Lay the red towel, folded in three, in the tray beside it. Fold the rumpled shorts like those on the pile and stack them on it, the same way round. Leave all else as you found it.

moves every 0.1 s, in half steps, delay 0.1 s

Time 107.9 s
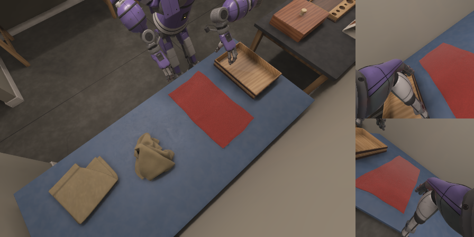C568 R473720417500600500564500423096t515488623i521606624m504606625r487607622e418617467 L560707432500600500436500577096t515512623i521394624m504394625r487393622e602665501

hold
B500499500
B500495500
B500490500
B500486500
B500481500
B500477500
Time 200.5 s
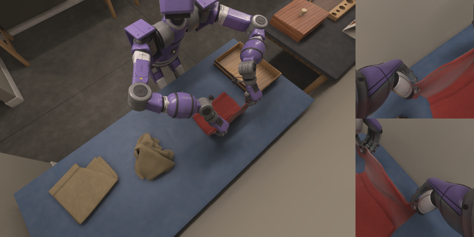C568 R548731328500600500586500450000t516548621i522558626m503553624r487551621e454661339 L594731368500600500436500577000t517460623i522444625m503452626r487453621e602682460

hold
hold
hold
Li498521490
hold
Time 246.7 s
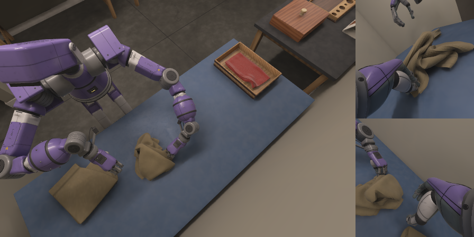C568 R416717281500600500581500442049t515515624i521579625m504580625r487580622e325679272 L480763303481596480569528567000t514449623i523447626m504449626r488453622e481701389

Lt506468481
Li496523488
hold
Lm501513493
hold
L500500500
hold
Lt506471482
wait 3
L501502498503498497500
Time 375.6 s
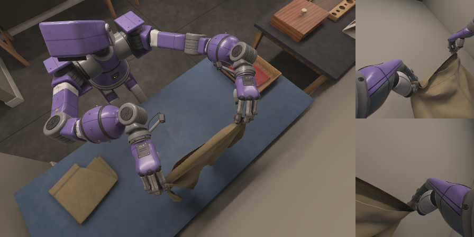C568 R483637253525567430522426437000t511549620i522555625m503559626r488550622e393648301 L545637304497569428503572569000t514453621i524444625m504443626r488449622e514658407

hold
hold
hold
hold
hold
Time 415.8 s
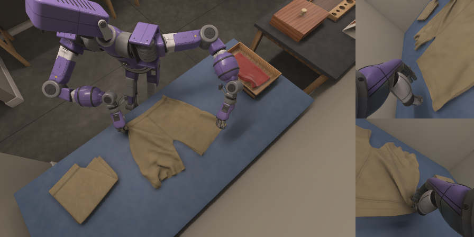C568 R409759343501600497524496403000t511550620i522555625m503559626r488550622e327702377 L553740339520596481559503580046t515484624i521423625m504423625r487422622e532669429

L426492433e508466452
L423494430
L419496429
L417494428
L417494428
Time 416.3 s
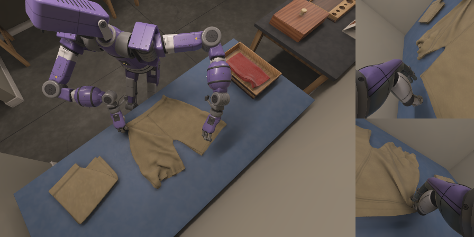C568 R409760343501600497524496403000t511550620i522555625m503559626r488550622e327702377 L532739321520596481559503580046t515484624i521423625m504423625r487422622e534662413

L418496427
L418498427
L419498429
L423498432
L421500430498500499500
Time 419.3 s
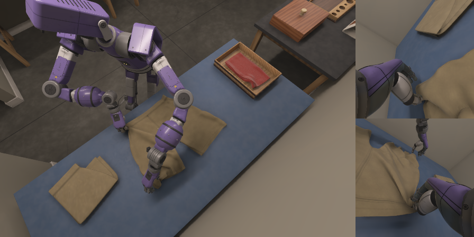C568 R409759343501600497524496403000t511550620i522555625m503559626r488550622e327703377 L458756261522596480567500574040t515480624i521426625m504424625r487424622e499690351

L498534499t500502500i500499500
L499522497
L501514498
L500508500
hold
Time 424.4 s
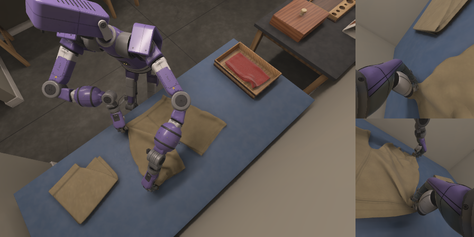C568 R409758342501600497523497403000t511550620i522555625m503559626r488550622e327702376 L457757259522595480567500574000t516453621i520442625m504447624r487449622e496692349

R508480494500502500500 L508440494
R508476496 L509432497502498501500
R507472498500502500500 L511426499
R508470500500502500500 L517424507502496501500
R509472505500502500500 L520428517
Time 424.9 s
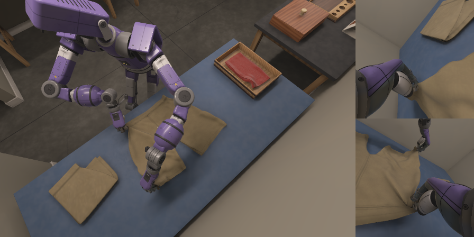C568 R411751341501600497522497402000t511550620i522555625m503559626r488550622e329699374 L460738259522596481566500575000t516453621i520442625m504447624r487449622e501684350

R508474507 L530428526501496503500
R510472507500502500500e510486488 L536428534
R512472510e512484487 L540430540503498503500
R512474510 L545438543503496503500
R513476512500502500500 L549444551503496503500
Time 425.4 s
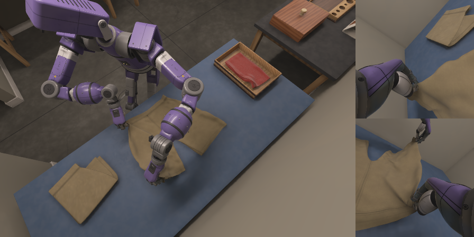C568 R414744343501600496520496402000t511550620i522555625m503559626r488550622e331697372 L469720267520596483564500577000t516453621i520442625m504447624r487449622e510678357

R512476514 L554446561503496503500
R512480514499502502500 L556454561503496505500
R513484512501502503500 L550466555505496506500
R510490509502502501500 L540478542
R505494506 L525488527502498501500
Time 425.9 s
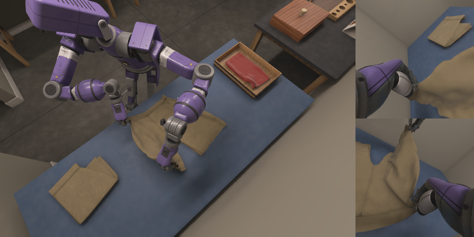C568 R417739346500600497519497402000t511550620i522555625m503559626r488550622e336695369 L483709282518597486561501579000t516453621i520442625m504447624r487449622e522672371

L512494514
R502498501
hold
hold
hold
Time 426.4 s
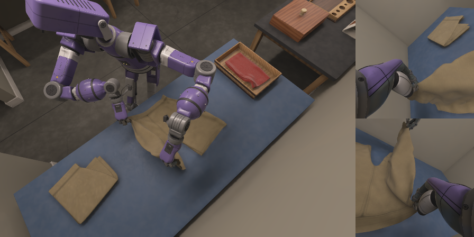C568 R418739347501600497518497402000t511550620i522555625m503559626r488550622e337695369 L485708284518597486561500580000t516453621i520442625m504447624r487449622e524671375

hold
hold
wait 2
B499501500
B492504500
B480510500
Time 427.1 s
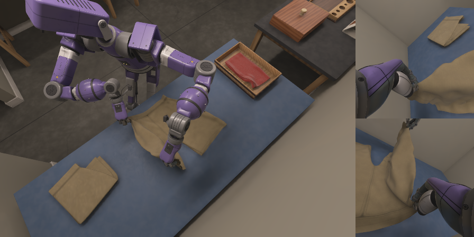C568 R418739347501600497518497402000t511550620i522555625m503559626r488550622e338695370 L485708285518597486561500580000t516452621i520442625m504447624r487449622e525671376

B468517500
B458522500
B451525499
B447527499
B447528499
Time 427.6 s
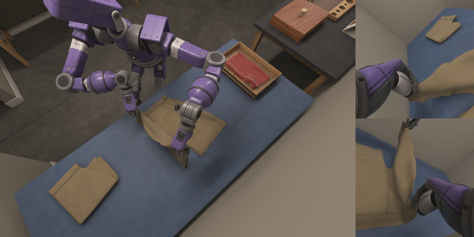C568 R432739362501600497518497402000t511550620i522555625m503559626r488550622e351695384 L499708299518597486561500580000t516452621i520442625m504447624r487449622e538671390

B448528500
B454524500
B462520500
B473514500
B485508500
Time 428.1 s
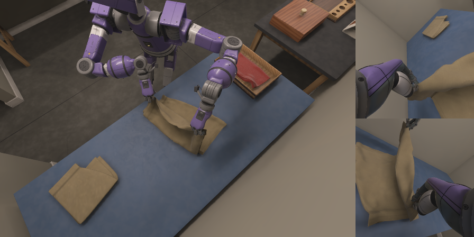C568 R453738384500600497518497402000t511550620i522555625m503559626r488550622e371695406 L520707322517597486561501579000t516453621i520442625m504447624r487449622e559671412

hold
hold
hold
hold
hold
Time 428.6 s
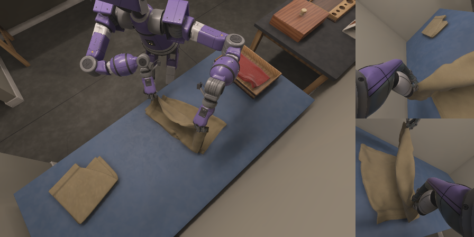C568 R455739386501600497518497402000t511550620i522555625m503559626r488550622e374695409 L522708324518597486561500579000t516452621i520442625m504447624r487449622e562671414

hold
hold
hold
hold
hold
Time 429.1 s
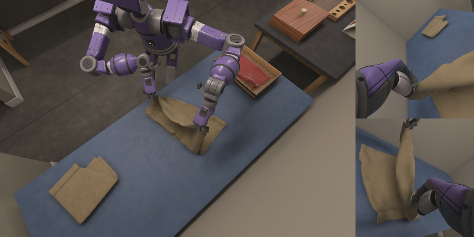C568 R455739387501600497518497402000t511550620i522555625m503559626r488550622e374695409 L522708324518597486561500579000t516452621i520442625m504447624r487449622e562671415

hold
hold
hold
hold
hold
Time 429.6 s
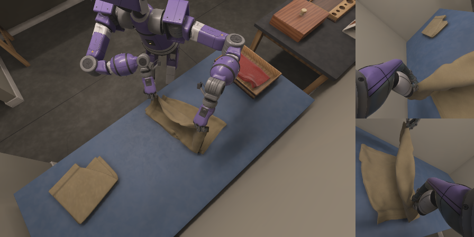C568 R455739387501600497518497402000t511550620i522555625m503559626r488550622e374695409 L522708324518597486561500579000t516452621i520442625m504447624r487449622e562671415

hold
R503502503 L511510505499498502500
R506506506500502500500 L524522511499496502500
R512510510 L536534519499496502500
R515514513500502500500 L542544526501496504500
R517516514497504501500 L546548529501494504500
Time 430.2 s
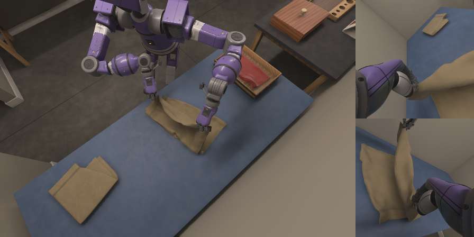C568 R456740388501600497517497402000t511550620i522555625m503559626r488550622e376697409 L527712326517598486559501581000t516452621i520442625m504447624r487449622e564670419

R517518514 L547552531499492502500
R517520514499504502500 L548554534499492502500
R515522513499506504500 L548556536499494502500
R517522514497506503500 L548560536499492502500
R515522511497504503500 L544560534499492502500
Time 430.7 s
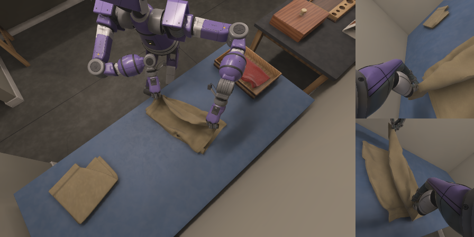C568 R461745391499600496513496401000t511550620i522555625m503559626r488550622e383701409 L540727335515598487554503584000t516452621i520442625m504447624r487449622e568668430

R515524511499504504500 L540560533499492502500
R514524510499504504500 L536558532501494503500
R514524510497506501500 L535556530501494503500
R514524509497506501500 L532556527499494502500
R510524507499504504500e519526512 L526552523500494500500
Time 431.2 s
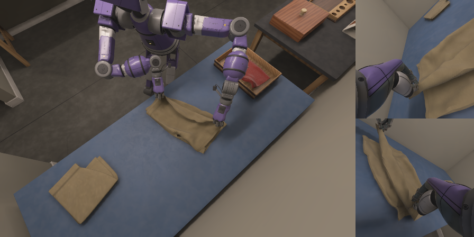C568 R465752394495600493508494401000t511550620i522555625m503559626r488550622e391706410 L551744344514598488547504588000t516452621i520442625m504447624r487449622e570665436

R509520505499504504500e516530515 L522544517502494501500
R507516504e510526516 L515538513
R505516504498502499500e506524514 L513534512500498500500
R503516503498502499500e504522514 L510530509
R503514503500502500500e504522514 L508526509500498500500
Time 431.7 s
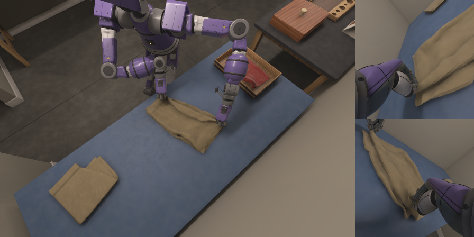C568 R467757396493599492506493400000t511550620i522555625m503559626r488550622e394714414 L556755349514598489544504590000t516452621i520442625m504447624r487449622e569667435

R504508501e504520514 L505518506
R502506501500502500500e502516513 L503512503500498500500
Re502510507 L504506501
R500502500
hold
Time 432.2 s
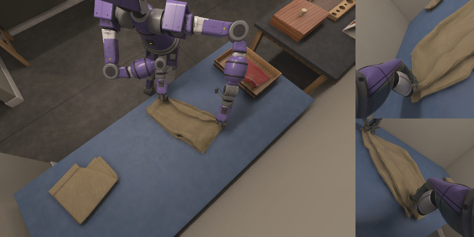C568 R468759396493600493504493400000t511550620i522555625m503559626r488550622e395717416 L557759350514598489543504590000t516452621i520442625m504447624r487449622e569668434

hold
hold
L501502503
L501504504t502482491i500519493m500505498r500498500
L503504505t500499499i500507497m500499500r500494500
L504504508t498510503i499500499m500495501r500492500
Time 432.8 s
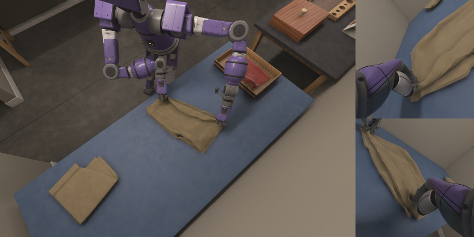C568 R468759396493600493504493400000t511550620i522555625m503559626r488550622e395717416 L558760350514598490543504590000t517454621i523442626m504447624r487447622e569667434

L504502508t498517503i498495499m500490501r500492499
L504502508t499514503i499498500m500494501r500496500
L503502505t500512501i500493500m500493500r500493500
L503502505t500503500i500497500m500498500r500496500
L502502507t500506500i500492500m500493500r500492500
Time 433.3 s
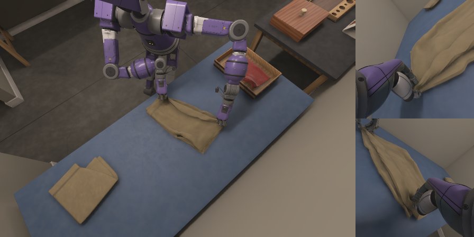C568 R468759396493600493504493400000t511550620i522555625m503559626r488550622e395717416 L559760352514598489543504590020t515471624i521437625m504436625r487436622e570667435

L502500507t500501500i500497500m500497500r500497500
L504500508t500507500i500493500m500493500r500493500
L505502510t500502500i500498500m500498500r500498500
L506502514t500507500i500493500m500493500r500493500
L509500519t500502500i500498500m500498500r500497500
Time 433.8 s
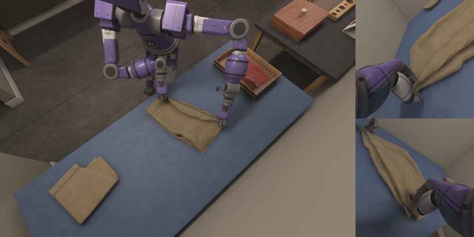C568 R468759396493600493504493400000t511550620i522555625m503559626r488550622e395717416 L560761354514598490543504590031t515476624i521430625m504430625r487430622e570666436

L508500521t500507500i500494500m500493500r500493500
L509500519t500503500i500498500m500498500r500498500
L508488515t500506500i500495500m500495500r500495500
L505474510t500502500i500498500m500498500r500498500
L503462505t500504500i500496500m500496500r500496500
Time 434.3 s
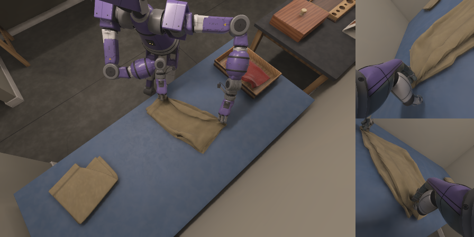C568 R468759396493600493504493400000t511550620i522555625m503559626r488550622e395717416 L562759359514598489543504590046t515483624i521423625m504423625r487422622e571665441

L499458504503500499500
L487464502509500499500e499482510
L473472500517500499500
L455476497520500498500
L438478498522500496500
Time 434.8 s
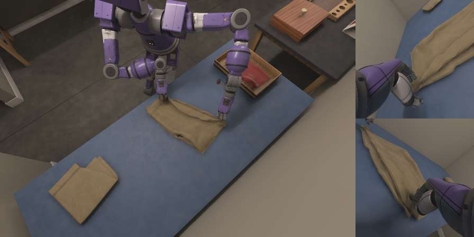C568 R468759396493599493504493400000t511550620i522555625m503559626r488550622e395717416 L558749360515599498543496590051t515486624i521420625m504420625r487420622e570660444

L424478495520500496500
L414480494520500496500
L411484498522500496500
L411488498522500496500
L415492499520500498500
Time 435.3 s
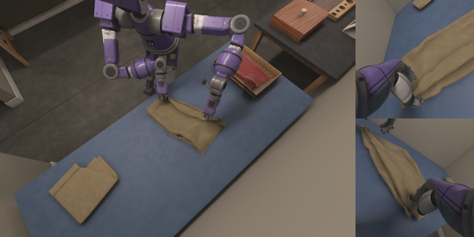C568 R468759396493599493504493400000t511550620i522555625m503559626r488550622e395717416 L537744361520597517542476587051t515486624i521420625m504420625r487420622e569663436

L421496499520500498500
L429502499522500496500
L431508500525498495500
L437516501523496494500
L441522503523498494500e463540436
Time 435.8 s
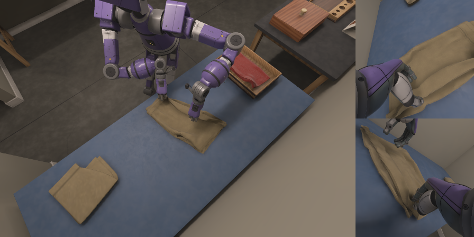C568 R468759396493599493504493400000t511550620i522555625m503559626r488550622e395717416 L515745362523589538539455580051t515486624i521420625m504420625r487420622e563677417

L451524504522498496500
L461526505522498496500
L477526507513498498500
L489524509504500499500
L496522507
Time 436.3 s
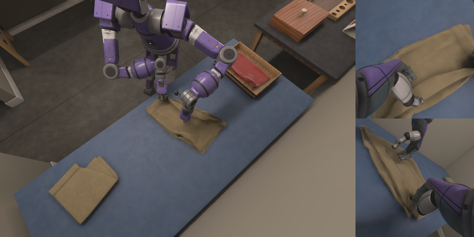C568 R468759396493600493504493400000t511550620i522555625m503559626r488550622e395717416 L506751364525582552536443573051t515486624i521420625m504420625r487420622e556684408

L496518505
hold
hold
L500500500
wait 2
L500506500
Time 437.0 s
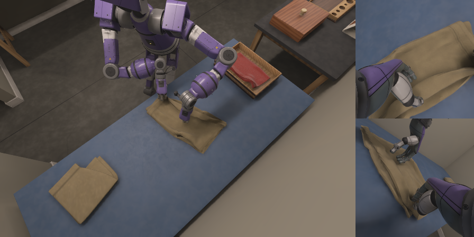C568 R468759396493600493504493400000t511550620i522555625m503559626r488550622e395717416 L505754365526582552537443573051t515486624i521420625m504420625r487420622e556685408

L500514500
L501518503
L501516503
L503512505
L504504508
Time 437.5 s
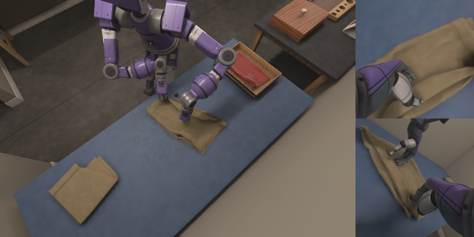C568 R468759396493600493504493400000t511550620i522555625m503559626r488550622e395717416 L506758365526582552537442573051t515486624i521420625m504420625r487420622e556686408

L505500510
L505500512
L507502513
L507502513
L507500513
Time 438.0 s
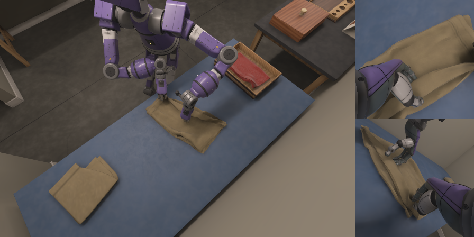C568 R468759396493600493504493400000t511550620i522555625m503559626r488550622e395717416 L507758368526582551537443573051t515486624i521420625m504420625r487420622e558685410

L507498513
L505496512
L504494514
L506492514
L508488515
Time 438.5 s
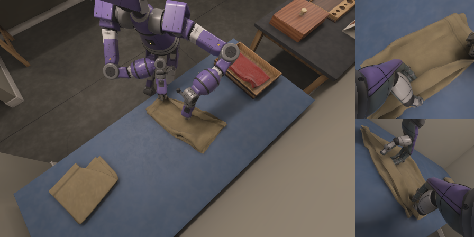C568 R468759396493600493504493400000t511550620i522555625m503559626r488550622e395717416 L509757372526582551537443573051t515486624i521420625m504420625r487420622e560682413

L507486513
L505488510
hold
hold
hold
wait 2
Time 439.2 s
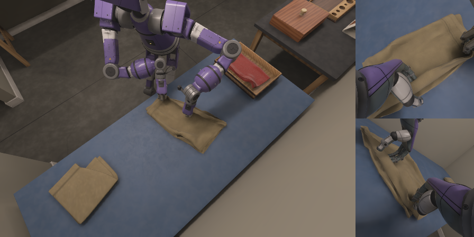C568 R468759396493600493504493400000t511550620i522555625m503559626r488550622e395717416 L510754374526582551537443573051t515486624i521420625m504420625r487420622e561681415

L500500500498500499500t500498500r500502500
L500502500497500501500t501493499i500503500m500502500r500506500
L500504500497500501500t500497500i500502500r500502500
L500504500497500501500t500495500i500503500r500504500
L500502500497500501500t501484497i500509499m500505499r500503500
L500502500497500503500t500497500i500504500m500505500r500504500
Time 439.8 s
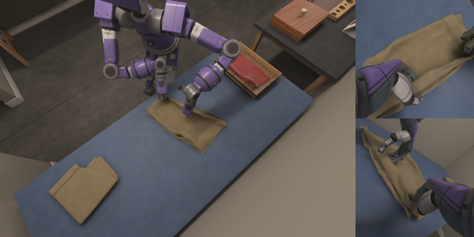C568 R468759396493600493504493400000t511550620i522555625m503559626r488550622e395717416 L510755374525583550537445574043t515480624i521423625m504422625r487424622e562680416

L500502500495500503500i500503501
L500502500t500500501i500501500m500500501r500504500
L500502500497500501500t501485497i500508498m500503499
L500504500497500501500t500498500i500504500m500505500r500503500
L500504500496500501500
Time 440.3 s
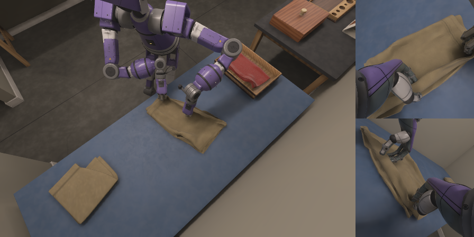C568 R468759396493600493504493400000t511550620i522555625m503559626r488550622e395717416 L510755374523585547538447576028t516472623i521430625m504426625r487429622e562679417

Lt499505502i500501501m500504501r500503500
L500502500497500501500t500499500i500501500m500499500r500504500
L501502498497500503500t501488497i500506498m500502499r500505500
L500502500497500503500t500498500i500503500m500504500r500502500
L500502500497500501500t500494498i500504499m500504499r500503500
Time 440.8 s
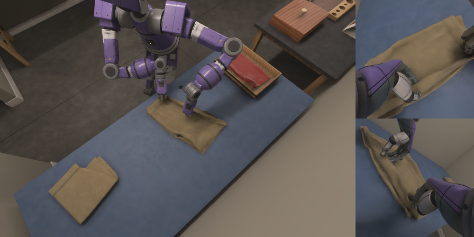C568 R468759396493600493504493400000t511550620i522555625m503559626r488550622e395717416 L510756374522587545539450577022t515469623i521434625m504431625r487434622e563679418

L500502500496500501500t499504502i500498501m500501501
L500502500t500500501i500502500m500504500r500503500
L499502497497500501500i500502501
L499502497497500503500t500497501m500505500r500504500
L499502497t500497500i500504500m500504500r500503500
